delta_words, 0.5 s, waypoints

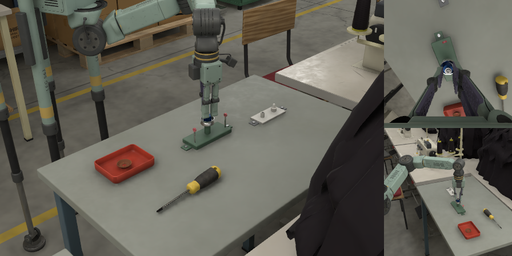R 29 632 1194, 0 100 0, 39 0 -92, 21. Base. Camera 725, -1 50 86, 100 2 0

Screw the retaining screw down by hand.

R down 1 ccw 43 B500500500
